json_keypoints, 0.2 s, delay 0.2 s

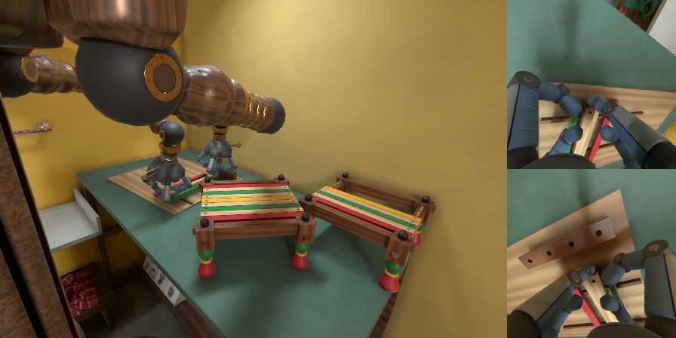R 742 175 46, 1 13 -99, -95 -30 -5, 19, tips 0 -4 181, 34 0 132, 0 34 132, -34 0 132. L 441 198 48, 2 32 -95, -82 55 17, 17, tips 0 3 180, 34 0 132, 0 -34 132, -34 0 132. Base. Camera -127 -552 517, 80 47 -37, 52 -85 3
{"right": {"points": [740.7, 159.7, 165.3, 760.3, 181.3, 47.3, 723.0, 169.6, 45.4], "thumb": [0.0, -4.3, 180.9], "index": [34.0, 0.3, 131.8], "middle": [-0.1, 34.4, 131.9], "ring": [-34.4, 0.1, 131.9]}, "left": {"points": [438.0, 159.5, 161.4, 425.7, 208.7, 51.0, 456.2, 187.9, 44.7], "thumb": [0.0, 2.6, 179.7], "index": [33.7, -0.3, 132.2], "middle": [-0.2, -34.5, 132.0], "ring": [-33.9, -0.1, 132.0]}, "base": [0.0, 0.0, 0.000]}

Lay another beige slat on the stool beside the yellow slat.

{"right": {"points": [742.9, 77.4, 226.0, 756.2, 95.3, 107.5, 734.3, 91.7, 106.6], "thumb": [0.0, 6.1, 175.3], "index": [34.1, 0.3, 131.8], "middle": [-0.1, 34.2, 131.8], "ring": [-34.5, 0.1, 131.8]}, "left": {"points": [443.6, 120.7, 222.2, 444.8, 166.3, 110.7, 461.0, 151.5, 107.0], "thumb": [0.0, -5.3, 175.6], "index": [34.0, -0.4, 132.7], "middle": [-0.1, -34.7, 131.8], "ring": [-34.0, -0.2, 131.9]}, "base": [0.0, 0.2, 0.000]}
